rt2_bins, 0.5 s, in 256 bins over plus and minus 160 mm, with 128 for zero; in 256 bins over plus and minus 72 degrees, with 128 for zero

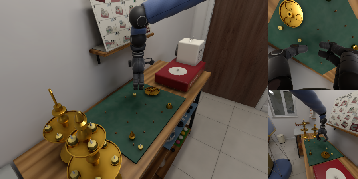R 801 -395 916, 1 4 -100, -58 82 2, 31, tips 0 -27 159, 15 26 160, -15 26 161. Base. Camera 421 186 1373, 47 -67 -57, -84 -55 -5

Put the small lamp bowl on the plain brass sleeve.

0 115 43 94 127 126 115 203 128 128 128 128 128 128 128 128 128 128 128 128
